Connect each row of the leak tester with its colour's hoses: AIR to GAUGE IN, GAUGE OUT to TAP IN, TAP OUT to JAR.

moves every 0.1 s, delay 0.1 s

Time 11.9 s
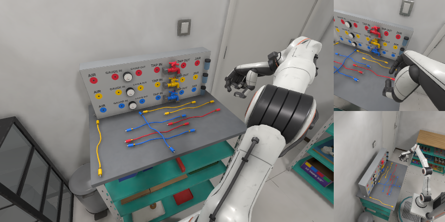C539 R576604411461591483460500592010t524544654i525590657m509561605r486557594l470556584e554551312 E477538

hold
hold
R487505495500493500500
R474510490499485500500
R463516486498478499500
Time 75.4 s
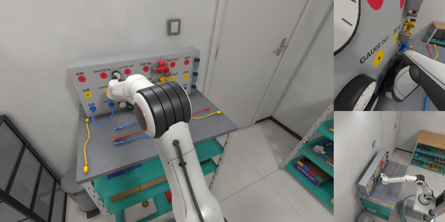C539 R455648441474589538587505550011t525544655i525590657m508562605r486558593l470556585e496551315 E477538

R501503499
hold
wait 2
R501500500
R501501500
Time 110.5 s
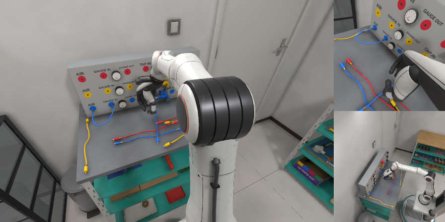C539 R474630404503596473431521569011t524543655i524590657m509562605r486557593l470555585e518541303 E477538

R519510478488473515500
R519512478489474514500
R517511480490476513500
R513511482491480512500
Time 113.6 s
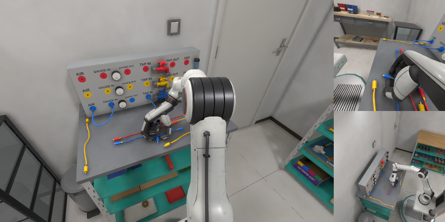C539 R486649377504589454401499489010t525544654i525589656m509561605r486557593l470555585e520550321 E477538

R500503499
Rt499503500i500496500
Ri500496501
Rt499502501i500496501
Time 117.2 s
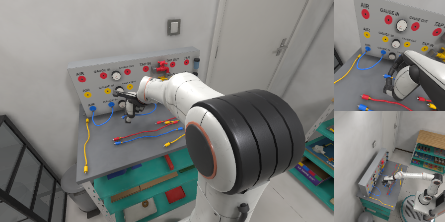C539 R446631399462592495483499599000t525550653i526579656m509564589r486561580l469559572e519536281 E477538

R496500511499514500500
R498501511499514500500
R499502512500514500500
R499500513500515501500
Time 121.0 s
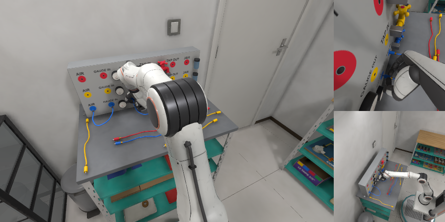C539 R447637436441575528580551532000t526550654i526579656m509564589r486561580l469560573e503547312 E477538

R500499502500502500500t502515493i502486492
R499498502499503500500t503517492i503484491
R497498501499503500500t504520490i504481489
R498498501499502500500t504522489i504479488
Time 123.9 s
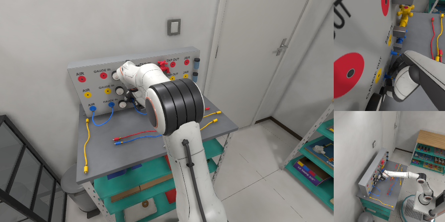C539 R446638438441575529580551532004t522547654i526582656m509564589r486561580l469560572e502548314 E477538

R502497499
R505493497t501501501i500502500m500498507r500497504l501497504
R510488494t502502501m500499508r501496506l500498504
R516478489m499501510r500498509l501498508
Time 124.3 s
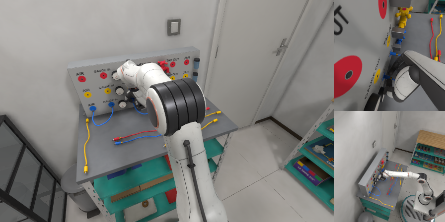C539 R448635437441575529580551532004t523548654i525584656m509562595r486558584l469557576e504547312 E477538

R521470484t501498500i499503500m499500509r500499505l501499505
R525465480499503499500t500495500i499505500m500500503r500500503
R528470478498508498500t500495500m500500503r500500503l500500502
R531483477496517496500m500500503r500500503l500500502
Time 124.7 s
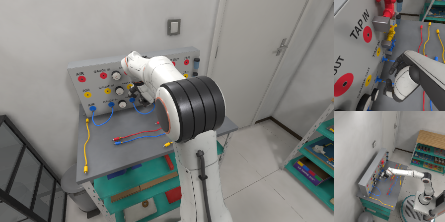C539 R458622430443576532582550527010t524544654i525589656m509562601r486557590l469556581e509541301 E477538

R533497475494526493500r500500503l500500502
R533505474494530491500m500500502r500500503l501500502
R532507474494531491500
R530511474495532491500m500500501l501499502
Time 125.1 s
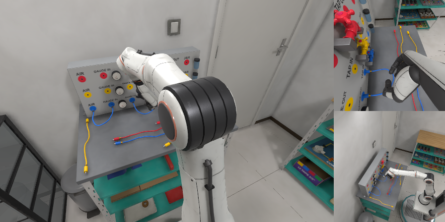C539 R474623419468584544590541487011t524543654i525590657m509562605r486557594l470556584e509540299 E477538

R528513475495532490500
R527514475495532490500
R527513475496532490500
R528514474496532490500
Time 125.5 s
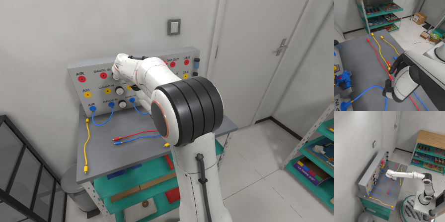C539 R488628408502589546578528444011t524543654i525590657m509562605r486557594l470555585e506543304 E477538

R527514475496531490500
R526514477497530490500
R524513480497528491500
R519512483497523492500
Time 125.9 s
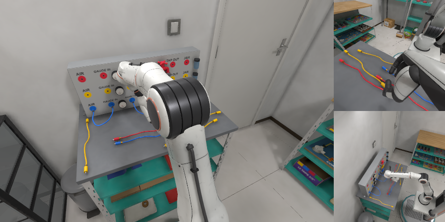C539 R501634398531588535551516415011t524543654i525590657m509562605r486557594l470555585e503547311 E477538

R516512486498519493500
R510512491499512496500
R507511495499507498500
R504507498
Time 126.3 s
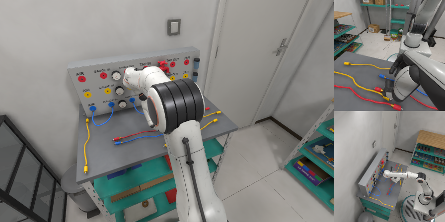C539 R506639393544586526534511407011t524543654i525590657m509562605r486557594l470555585e503550316 E477538

R501503499
R500500499500500500500
hold
hold
hold
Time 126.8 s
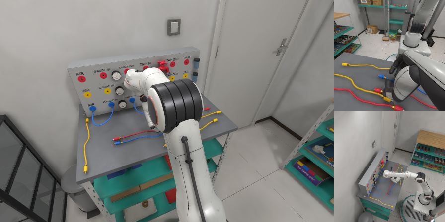C539 R506640393544586526533511406011t524543654i525590657m509562605r486557594l470555585e503550317 E477538

hold
R507504500498501499500
R514509500497502499500
R517511501497502499500
R516509501497502499500
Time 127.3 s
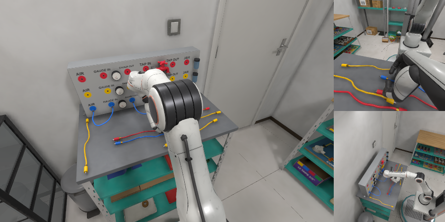C539 R511643394546586522531507405011t524543654i525590657m509562605r486557594l470555585e503552320 E477538

R511510500
R507511500
R503509499
R501507500
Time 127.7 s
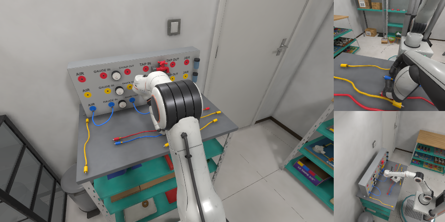C539 R514648394547586519530505405011t524543654i525590657m509562605r486557594l470555585e504553322 E477538

R500504500
hold
R501502499
hold
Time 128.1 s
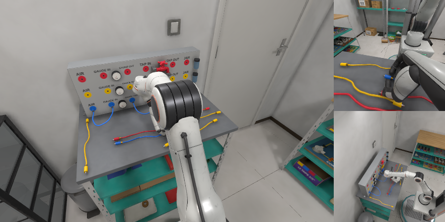C539 R514648394546586520530506405011t525543654i525590657m509562605r486557594l470555585e504553322 E477538

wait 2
Rt499500501
Rt499503501i500497500
R501503499t499505500i500495500
Ri501495500
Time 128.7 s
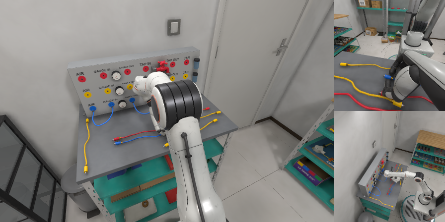C539 R514648394546586521530506405009t525545655i525589657m509562605r486557594l470555585e504553322 E477538

R501502499t499504500i501495500
Ri501495500
Ri500495500
Rt498503500i500495500
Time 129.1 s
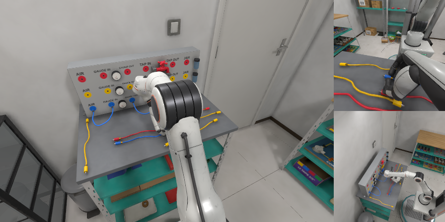C539 R514648394546586521530506405001t526549655i526583657m509562605r486557594l470555585e504553322 E477538

Rt498504500i500494500
Rt498504500i500494500
Rt499502498i501497498
Rt499505497i501494496m500500498r500500497l500501497
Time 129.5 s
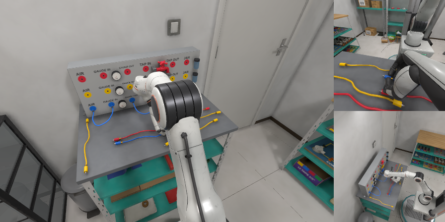C539 R514648394546586520530506405000t526551656i526579658m509562605r486557594l470555585e504553322 E477538

Rt499506497m500500496r500500496
Rt499507497i501493497m500500495r500500496l501500496
Rt499508497m500500495r500500496l501501496
hold
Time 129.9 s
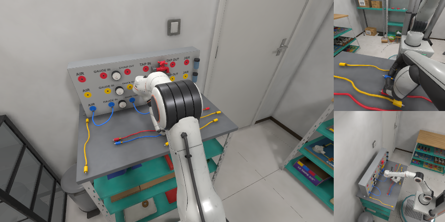C539 R514648394546586520530506405000t526551655i526578657m509562600r486557590l470556581e504553322 E477538

R501499499500500500500t499509496i501492496m500500496r500501497l500501497
hold
Rt500510495i502490495m500501497r499501497l500501498
R500500500
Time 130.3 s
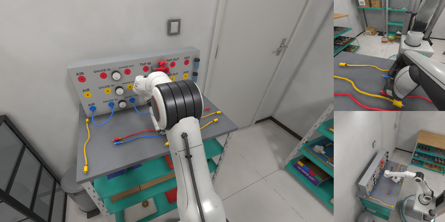C539 R514648394546586521530507405000t525551655i526578657m509562596r486558586l470557577e504553322 E477538

Rt500511495i502489494m500500498r499501497l500501498
R501499499500500500500
Rt500513494m500500498r500502498
Ri503488493m500501498r500502498l501500499
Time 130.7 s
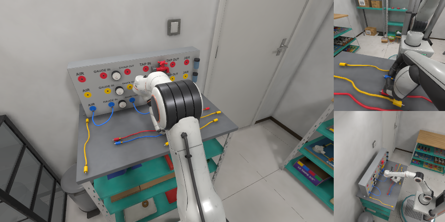C539 R514648394546586521530507405000t525551655i526578657m509562594r485559583l469559575e504553322 E477538

hold
Rt501514494i502487493m500500498l500500499
Rt500510495i500492494m500499502r500499502l501499501
Rt500502498i500501498m499499508r500500505l500499502
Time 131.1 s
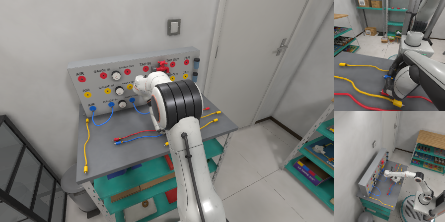C539 R514648394546586521530507405000t525551655i526579657m509563591r486560582l469558574e504553322 E477538

Rt499496499i499507499r500499507l500499506
Rt499495500i499507500r500499504l500499505
Rt499495501m500500503r500500503
Rt500497500m500500503r500500503l500500502
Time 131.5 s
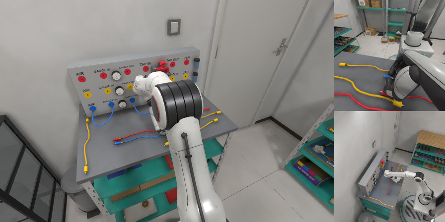C539 R514648394546586521530507405005t524548654i525585656m509562600r486559589l469557580e504553322 E477538

Rt500498500m500500503l501500502
Rt500497500i500501500m500500503r500500502l501500502
R501496499499500500500t500495501i500503500m500500503r500499502l501500502
R500490498t500495500m500500503l500499502
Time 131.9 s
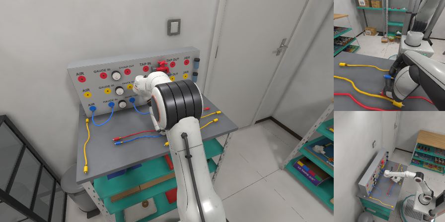C539 R514648394546586520530506405009t524545655i525588657m509562603r486559592l470557583e504553322 E477538

R495482498499500499500t500498500
R488477497t500501500r500499501l501499501
R484481497499500500500t500502500
R483488497
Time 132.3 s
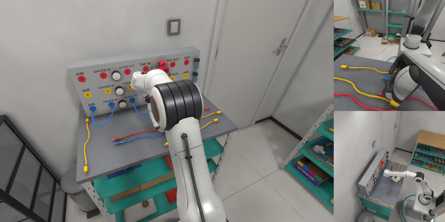C539 R511640393546586519531505405012t524542655i525590657m509562606r486557593l470555584e503552320 E477538

R488499499
R496506500
R500506500
R501502499
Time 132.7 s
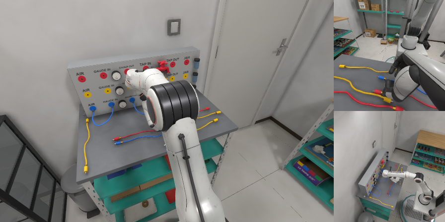C539 R506640393547587518530504405011t525543655i525590657m509562606r486557594l470555585e501553321 E477538

hold
hold
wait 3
R495492496500495500500
R488486492499488500500
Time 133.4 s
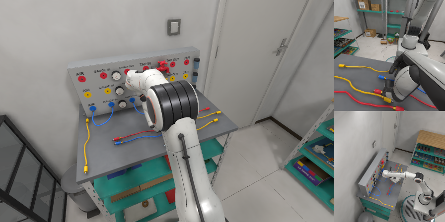C539 R506640393546587519531504405011t525543655i525590657m509562606r486557594l470555585e501552320 E477538

R480487488499481500500
R475494485499476500500
R470496483499472500500
R470495482499471500500
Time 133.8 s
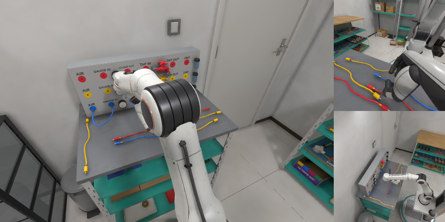C539 R497636388538587531559503419011t525543655i525590657m509562606r486557594l470555585e500546307 E477538

R470496482499471500500
R470497482499471501500
R470498482499471501500
R472498482499471501500
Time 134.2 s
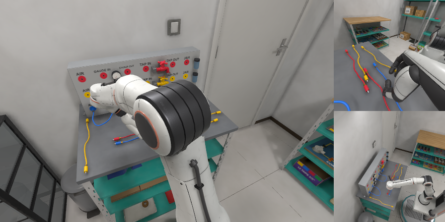C539 R482635382521587544588502452011t525543655i525590657m509562606r486557594l470555585e502540293 E477538

R471498482499470501500
R472498482499471501500
R474499484499473501500
R477499486500476502500
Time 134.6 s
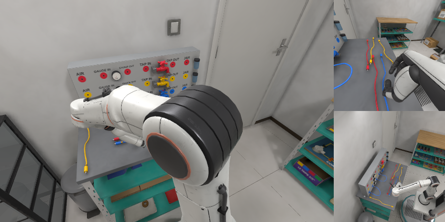C539 R468635374500588547600502495011t525543655i525590657m509562606r486557594l470555585e510536282 E477538

R481500489500480502500
R486502491499485501500
R491505494499490500500
R495507497500494501500
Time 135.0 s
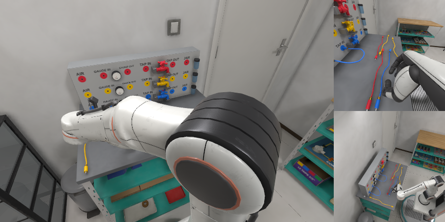C539 R459636369487588545597504522011t525543655i525590657m509562606r486557594l470555585e515535277 E477538

R498506499500497501500
hold
hold
hold
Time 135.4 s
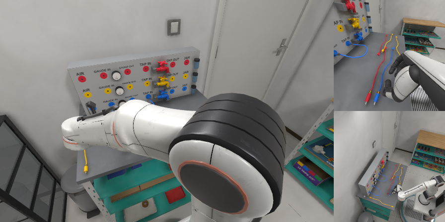C539 R458638369484588545597504526011t525543655i525590657m509562606r486557594l470555585e515535277 E477538

hold
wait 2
R498506510500499500500
R495512521499498500500
R494516526499497499500
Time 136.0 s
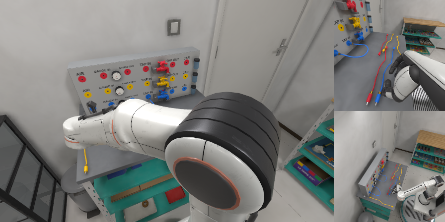C539 R457641373484588544596504527011t524543655i525590657m509562606r486557594l470555585e512536279 E477538

R494514523
R496513515500498500500
R499512507
R500509502
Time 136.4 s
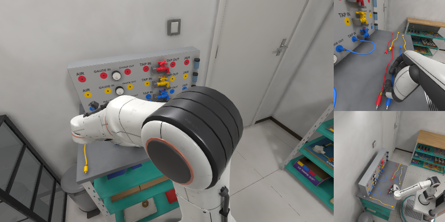C539 R455647380483589542595504529011t524543655i525590657m509562606r486557594l470555585e506537284 E477538

R500507500
hold
hold
hold
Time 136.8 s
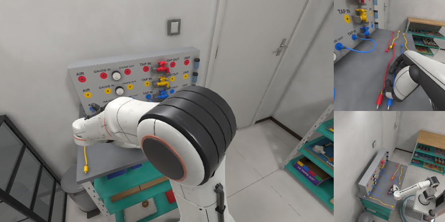C539 R455649380483589543595504530011t525543655i525590657m509562606r486557594l470555585e505538285 E477538

hold
R501501500t499501500i499500500
R501502500
hold
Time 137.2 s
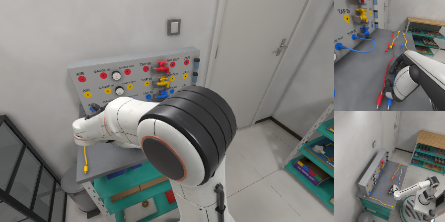C539 R455649380483589543595504530011t525543655i525590656m509562606r486557594l470555585e505538285 E477538

R501502499
R503503494
R506503486
R509503478
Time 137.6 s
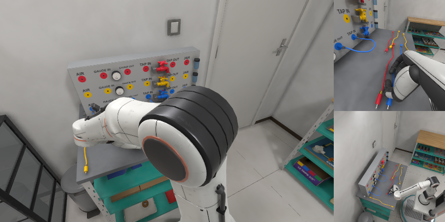C539 R456649378483589543595504530010t525544655i525589656m509562606r486557594l470555585e506537284 E477538

R511502474
R510502478
R506502488i499501501
Rt498500500
